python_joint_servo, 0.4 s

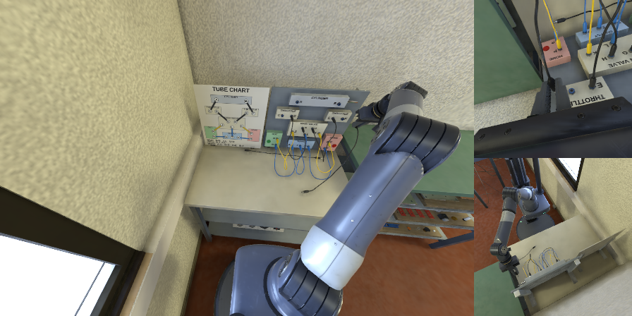R joints 33 49 42 19 64 -39, 668 -321 1045, 50 1 -87, -2 100 0, 11. Torso joints 463. Camera 19 161 1486, 66 7 -75, 11 -99 0
arm.servo_j([0.578, 0.860, 0.739, 0.323, 1.118, -0.678])
arm.gripper.move(0.011)
torso.move(0.463)

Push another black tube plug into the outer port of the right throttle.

arm.servo_j([0.519, 0.884, 0.731, 0.298, 1.085, -0.620])
arm.gripper.move(0.000)
